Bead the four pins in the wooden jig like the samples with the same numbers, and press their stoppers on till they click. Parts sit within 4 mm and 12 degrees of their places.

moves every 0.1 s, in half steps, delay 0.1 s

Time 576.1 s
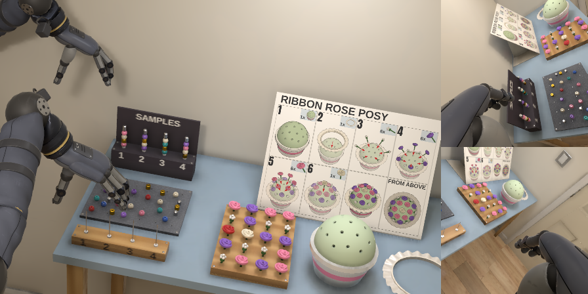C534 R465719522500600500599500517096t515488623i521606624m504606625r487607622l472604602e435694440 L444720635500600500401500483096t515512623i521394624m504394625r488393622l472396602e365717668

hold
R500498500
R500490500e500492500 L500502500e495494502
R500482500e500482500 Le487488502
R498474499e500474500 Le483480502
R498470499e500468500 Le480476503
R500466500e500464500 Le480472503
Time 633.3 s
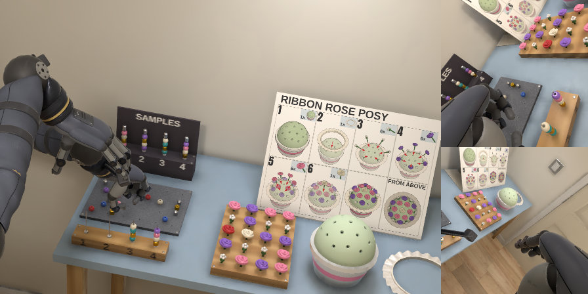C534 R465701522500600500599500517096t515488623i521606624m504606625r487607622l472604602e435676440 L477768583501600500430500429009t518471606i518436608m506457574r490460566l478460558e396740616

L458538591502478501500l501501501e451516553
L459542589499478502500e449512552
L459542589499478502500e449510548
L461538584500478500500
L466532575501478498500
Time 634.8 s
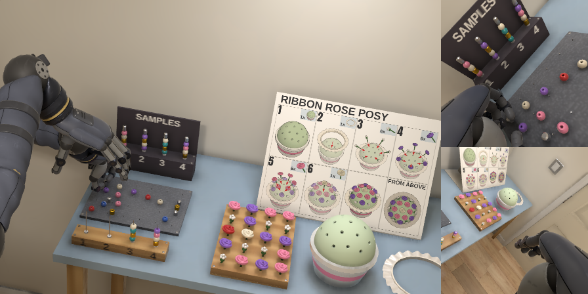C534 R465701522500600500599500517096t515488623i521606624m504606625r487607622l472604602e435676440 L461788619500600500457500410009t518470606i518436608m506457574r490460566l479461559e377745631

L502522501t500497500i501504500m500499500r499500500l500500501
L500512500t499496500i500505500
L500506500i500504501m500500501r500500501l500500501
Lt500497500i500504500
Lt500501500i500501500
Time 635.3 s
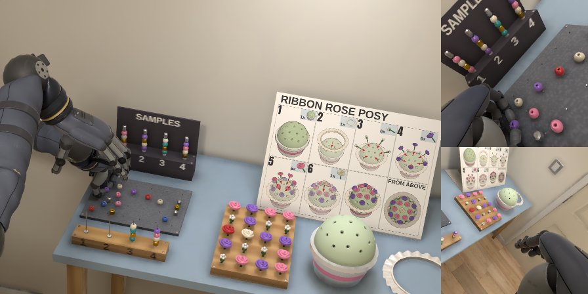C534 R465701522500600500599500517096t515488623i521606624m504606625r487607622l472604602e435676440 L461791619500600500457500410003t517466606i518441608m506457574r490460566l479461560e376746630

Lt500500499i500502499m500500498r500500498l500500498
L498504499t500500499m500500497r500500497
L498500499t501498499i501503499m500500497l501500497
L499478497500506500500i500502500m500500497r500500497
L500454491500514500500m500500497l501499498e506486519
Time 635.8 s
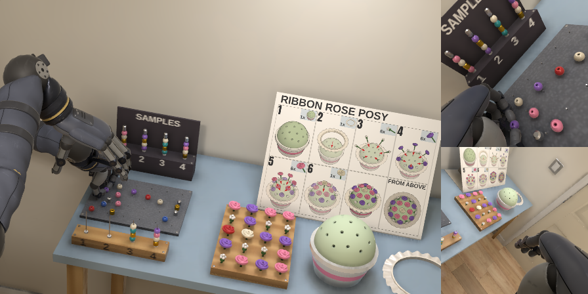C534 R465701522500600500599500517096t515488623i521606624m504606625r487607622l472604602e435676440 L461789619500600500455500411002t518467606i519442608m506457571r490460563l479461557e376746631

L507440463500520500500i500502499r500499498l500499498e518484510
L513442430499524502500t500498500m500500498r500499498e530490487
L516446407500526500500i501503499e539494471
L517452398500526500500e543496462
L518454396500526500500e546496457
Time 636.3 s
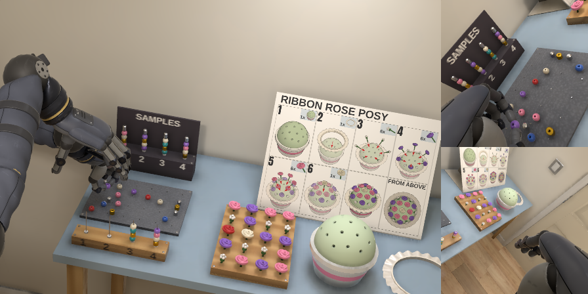C534 R465701522500600500599500517096t515488623i521606624m504606625r487607622l472604602e435676440 L464775600500600500437500422002t518467607i519442608m506457568r490459561l479460555e384743627

L519458397500526500500e548492453
L518470400500526500500
L516484408499526502500
L511498429499522502500
L508504452498516499500
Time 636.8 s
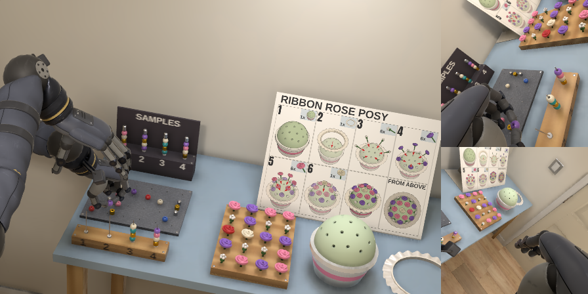C534 R465701522500600500599500517096t515488623i521606624m504606625r487607622l472604602e435676440 L469768576499600500421500439002t518467607i519442608m506457568r490459561l479460555e394742615

L503506477498510499500
L501506494
hold
hold
hold
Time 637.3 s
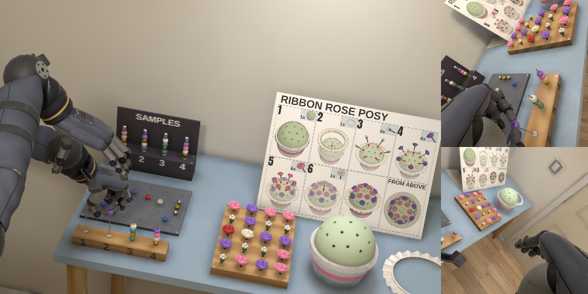C534 R465701522500600500599500517096t515488623i521606624m504606625r487607622l472604602e435676440 L469769573500600500418500442002t518467607i519442608m506457568r490459561l479460555e394742614

L499504502
L499510502
L499516502
L499520502
L500532500
L498548499e488508501
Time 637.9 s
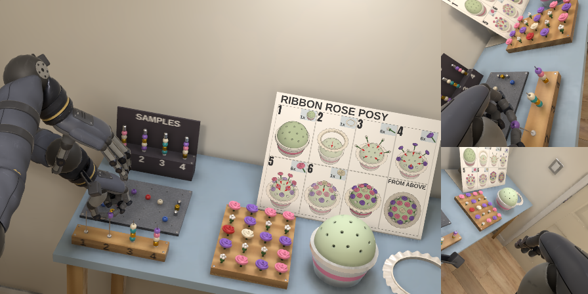C534 R465701522500600500599500517096t515488623i521606624m504606625r487607622l472604602e435676440 L469773573500600500419500442002t518467607i519442608m506457568r490459561l479460555e392744614

L498556499e488510501
L499554502t500498499i500502499
L500538500t500499500i500501500
L500518500t500501500i500499500
L500504500t500503501i500498500
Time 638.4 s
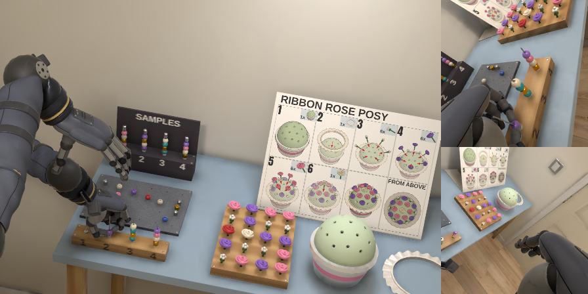C534 R465701522500600500599500517096t515488623i521606624m504606625r487607622l472604602e435676440 L469786573500600500418500442003t518467607i519442608m506457568r490459561l479460555e390746614

Lt500503500i500497500
Li500498500
L500500500t500500499i500497500m500500502r500500502l500500501
L500496500t500501500i499497500m500500504l500500502
L500480500500502500500m500500505
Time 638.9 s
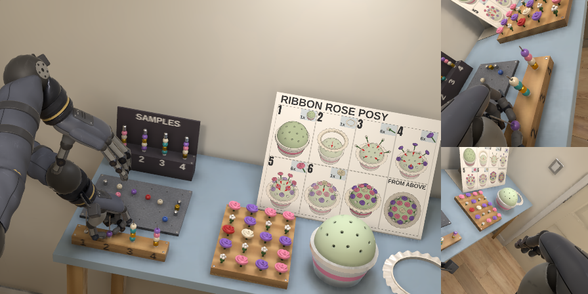C534 R465701522500600500599500517096t515488623i521606624m504606625r487607622l472604602e435676440 L469786573500600500418500442008t518470607i519438608m506457570r490459562l478460556e389746614

L500456500r500500502l500500502
L500432500500504500500r500500502
L500418504500506500500i500500499m500500501
L500434534500508500500t500499499r500500502l500501501e510476537
L499462565502508501500
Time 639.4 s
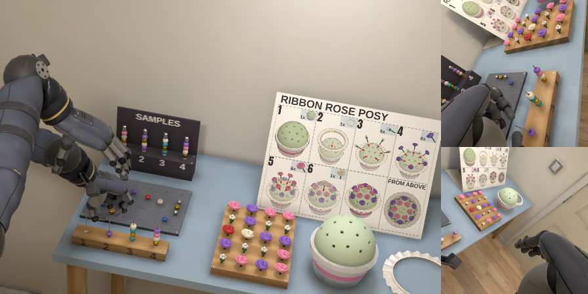C534 R465701522500600500599500517096t515488623i521606624m504606625r487607622l472604602e435676440 L469770575500600500416500446009t518471607i518436608m506457574r490459565l478460558e392742618

L500494589500506500500
L500520598500506500500l501500501
L499534598500506500500l501500501
L499538595500506500500
L499538595500506500500e455484558
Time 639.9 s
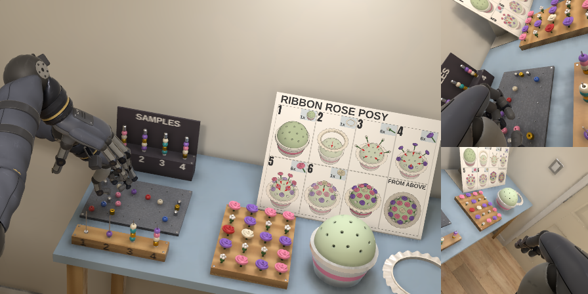C534 R465701522500600500599500517096t515488623i521606624m504606625r487607622l472604602e435676440 L469774600500600500413500451008t518470606i518436607m506457574r490459566l479461560e382740634

L499538595500506500500e457482554
L499536586500506500500e462484545
L499532577500506500500
L501522557500506500500
L500516538
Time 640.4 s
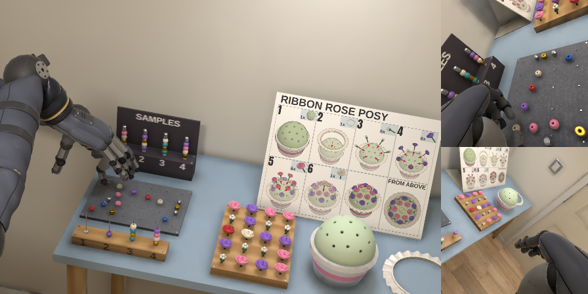C534 R465701522500600500599500517096t515488623i521606624m504606625r487607622l472604602e435676440 L469783622499600500410499456008t518470606i518436607m506457574r490459566l479461560e373736645

L498510520501502498500
L499504511
hold
hold
hold
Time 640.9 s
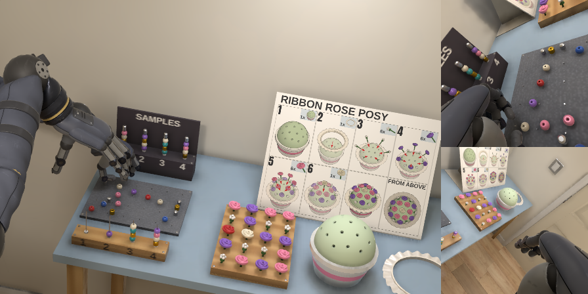C534 R465701522500600500599500517096t515488623i521606624m504606625r487607622l472604602e435676440 L469784625500600500410500457008t518470606i518436607m506457574r490459566l479461560e372735646

L504518497
L507534495
L505534496t500498499i500502499m500500499r500500499l500500499
L503522499t499497500i500503500m500500501r500501500l500501500
L500512500t499496501i500504501
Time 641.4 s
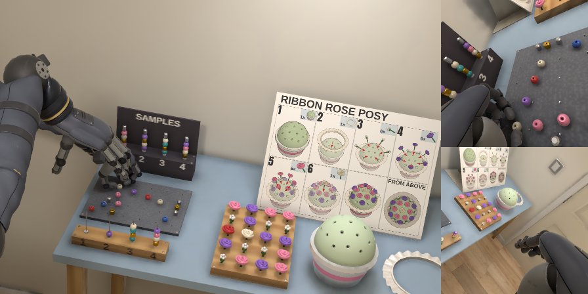C534 R465701522500600500599500517096t515488623i521606624m504606625r487607622l472604602e435676440 L470790624500600500410500457006t518468605i518437607m506457573r490459565l479461559e372737644

Lt500496501i501504501l500500501
L498502499i500505500
Lt500501500i500501500
Lt500501499i500502499m500499498r500499499l500500499
Lm500500497r500500497l500500497
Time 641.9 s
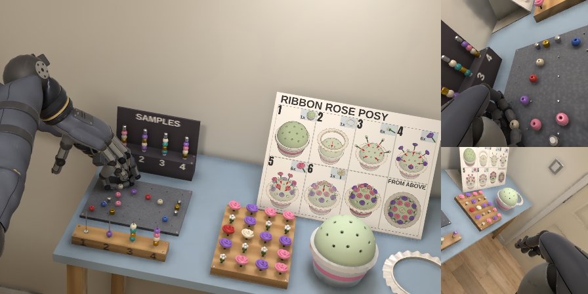C534 R465701522500600500599500517096t515488623i521606624m504606625r487607622l472604602e435676440 L470791624500600500410501457003t517467606i518441608m506456573r490460565l479461559e372738644

L500500500t500498499i500503499m500500497
L500482500m500500497r500500497l501500497
L500460496i500502500m500500497l501499498
L500446470t500497499r500499498
L498446440t501497499m500500498l500499499
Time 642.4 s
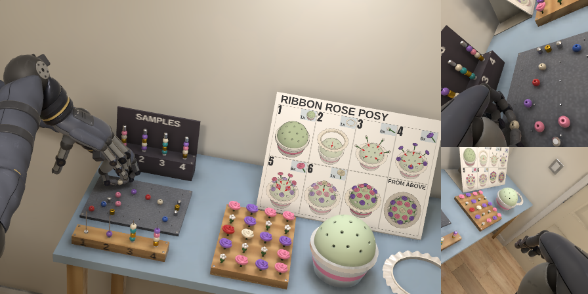C534 R465701522500600500599500517096t515488623i521606624m504606625r487607622l472604602e435676440 L470784622500600500410500457003t517467606i518441608m506457569r491460562l479460556e373737644

L500452416e531504476
L500460407e539506466
L500462404
L500464404
L500464402
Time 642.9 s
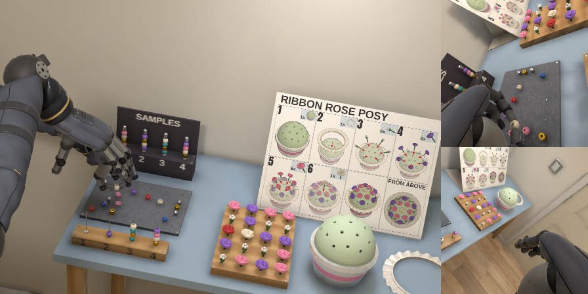C534 R465701522500600500599500517096t515488623i521606624m504606625r487607622l472604602e435676440 L470773598500600500410501457002t518466606i518441608m507456568r491459561l479460555e383739635

L498468403
L499478409
L499490418e534504450
L499502438
L499506461
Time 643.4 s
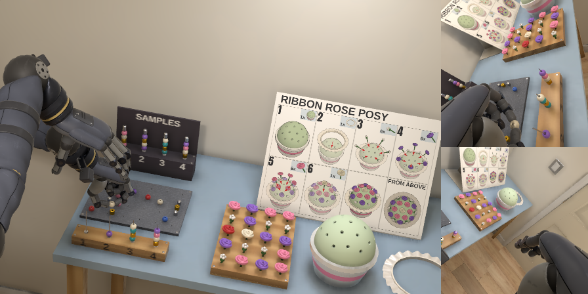C534 R465701522500600500599500517096t515488623i521606624m504606625r487607622l472604602e435676440 L469769574500600501410501457002t518466606i518441608m507456568r491459561l479460555e392741621

L499508481
hold
L500502500
Lt500498499i501503498
hold
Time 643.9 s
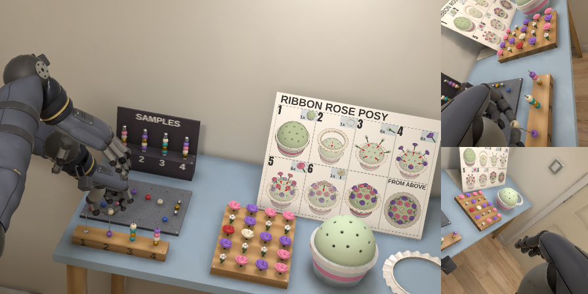C534 R465701522500600500599500517096t515488623i521606624m504606625r487607622l472604602e435676440 L469769573500600500410500457002t518466606i518441608m507456568r491459561l479460555e393741619

hold
L498506499
L498510499
L500514500
L500518500
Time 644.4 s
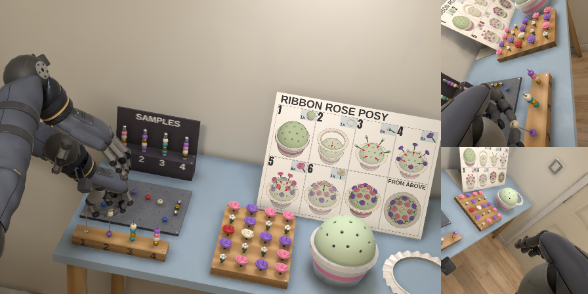C534 R465701522500600500599500517096t515488623i521606624m504606625r487607622l472604602e435676440 L469771573500600500410500457002t518466606i519442607m506456568r491459561l479460555e392742619

L500528500
L500536500
L500542500
L500542500i500502500
L500528500t500499500i500501500
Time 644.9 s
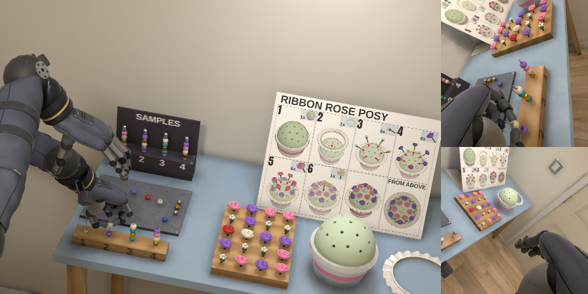C534 R465701522500600500599500517096t515488623i521606624m504606625r487607622l472604602e435676440 L469781573500600500410500457002t517466606i519442608m506456568r491459561l479460555e389745618

L499514502t500501500i500499500
L498506499t500503500i500498499
hold
hold
Lt500499500i500498500m500500502r500500502l500500501
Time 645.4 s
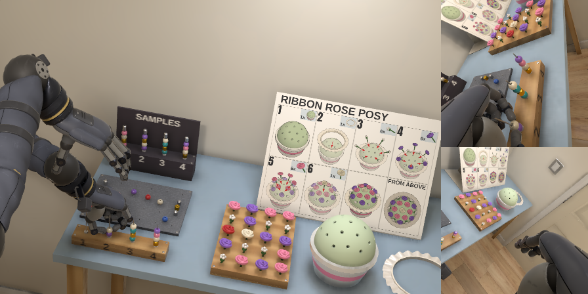C534 R465701522500600500599500517096t515488623i521606624m504606625r487607622l472604602e435676440 L469783573500600500410500457006t517469606i519439607m506457568r491459561l479460555e389745618

Lt500499500m500500504l500501502
L500494500t500501500i499497500m500500505r500501503l500501503
L500474500500502500500r499500502
L501452503m500500502r499500502l500500502e514484512
L509430509500504500500r500500502e524474515
L521422520e527470517
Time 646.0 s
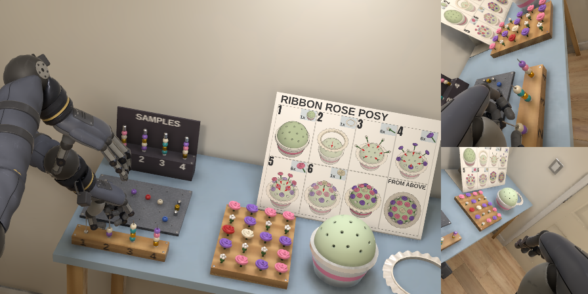C534 R465701522500600500599500517096t515488623i521606624m504606625r487607622l472604602e435676440 L469776573500600500409500458008t517470606i518436607m507457573r490460565l478461559e391742620

L547452544499504502500m500500501r500500501
L569494567499506502500
L577524576
L577536576501504498500
L576544573501504498500
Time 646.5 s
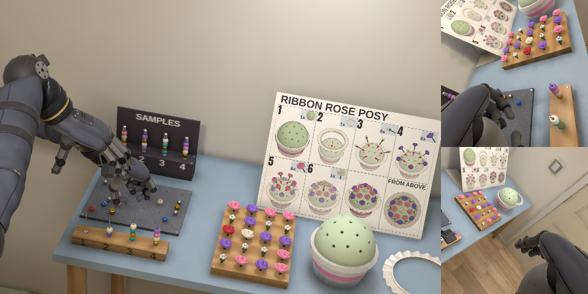C534 R465701522500600500599500517096t515488623i521606624m504606625r487607622l472604602e435676440 L487772589499600500407499462008t518470606i518436607m507457574r490460566l478461559e396735623

L576546570499504497500
L569544567499504497500
L562540561501506498500
L548530546
L533522532501502498500
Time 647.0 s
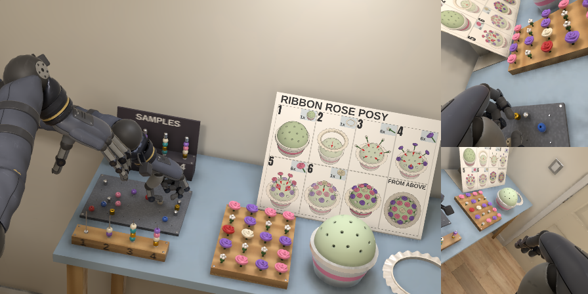C534 R465701522500600500599500517096t515488623i521606624m504606625r487607622l472604602e435676440 L503782605499600500406499466008t518470606i518436607m507457574r490460566l478461559e403730620

L516512516
L508504507
hold
L500500500
hold
